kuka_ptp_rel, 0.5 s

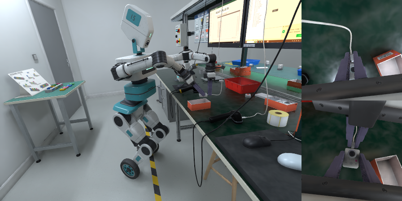R joints 105 -2 -111 94 -119 61 -90, 526 126 811, 61 22 -76, 34 -94 0, 44. L joints 97 22 -98 67 97 -87 64, 572 143 807, 1 0 -100, 34 -94 0, 11. Torso joints 220. Base. Camera 770 -1007 1207, -50 79 -35, 86 50 -10

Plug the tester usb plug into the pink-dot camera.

R: GRIP(34.2)
L: PTP_REL {A1 -0.26, A2 0.36, A3 0.50, A4 0.95, A5 0.80, A6 -0.45, A7 0.69}
L: GRIP(0.4)
